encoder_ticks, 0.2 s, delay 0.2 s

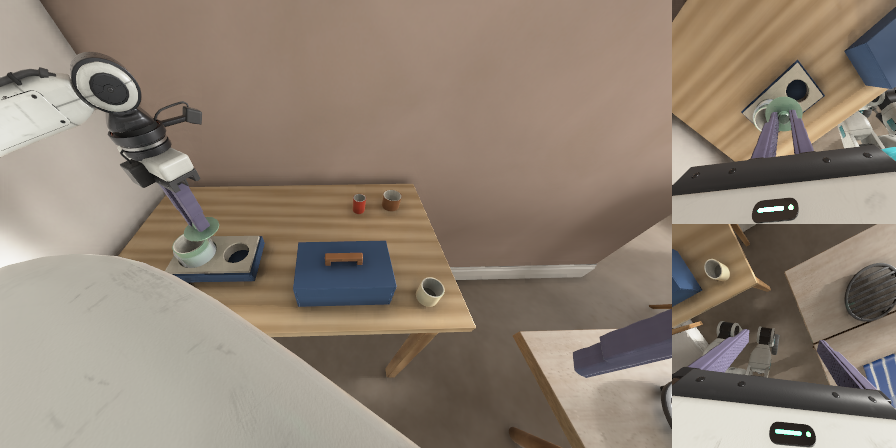R joints 111 60 -87 127 -68 100 -110, 330 -229 217, 0 0 -100, 0 -100 0, 128. L joints 89 106 -77 124 97 -100 18, 268 470 151, 0 -1 -100, 0 -100 1, 21. Torso joints 266. Base. Head 31 46. Camera 138 42 496, 59 36 -73, 52 -85 0
3315,2729,1059,3495,1273,3188,792,128,3063,3259,1170,3456,3157,915,2251,21,266,0,0,2048,2406,2577

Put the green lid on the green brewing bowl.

3315,2728,1059,3495,1273,3189,793,128,3045,3340,1109,3427,3114,978,2137,15,266,0,0,2048,2405,2577
